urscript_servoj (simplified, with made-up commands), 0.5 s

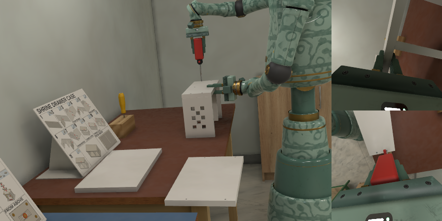R joints 77 58 -75 103 121 -115 -5, 443 -310 1156, 1 0 -100, 100 -5 1, 42. L joints 18 2 -81 75 -62 -69 35, 393 -100 991, 95 -31 0, 0 1 -100, 17. Torso joints 506. Base. Camera 301 1728 1297, 16 -96 -21, -98 -14 -11
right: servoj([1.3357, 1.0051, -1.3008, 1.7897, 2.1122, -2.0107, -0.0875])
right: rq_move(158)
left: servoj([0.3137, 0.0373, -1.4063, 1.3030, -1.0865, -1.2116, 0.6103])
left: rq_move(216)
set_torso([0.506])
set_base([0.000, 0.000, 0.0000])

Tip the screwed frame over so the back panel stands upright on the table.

right: servoj([1.3016, 0.9997, -1.3057, 1.7704, 2.0741, -1.9810, -0.0999])
right: rq_move(181)
left: servoj([0.3107, 0.0320, -1.4073, 1.2828, -1.0671, -1.2053, 0.5807])
left: rq_move(255)
set_torso([0.505])
set_base([0.000, 0.000, -0.0002])
